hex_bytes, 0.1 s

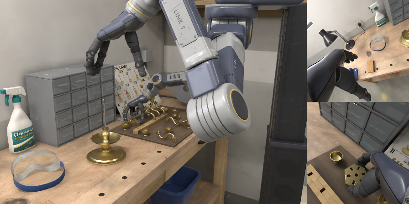R -97 509 1431, -6 94 -34, -99 0 16, 57, tips 15 10 124, 24 82 125, 6 82 125, -10 40 60, -21 40 54. L -82 122 695, 0 100 0, 96 0 -28, 96, tips 15 12 123, 21 -106 124, 4 -106 125, -13 -107 122, -28 -104 102. Base. Camera 536, 0 28 96, 100 0 0

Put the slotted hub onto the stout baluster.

80F8027D48008008008E38008008008008008007FC80780C80180D7EE7FD8007F3800800800800800800000800800800800800800800800800800800800800800800800800800
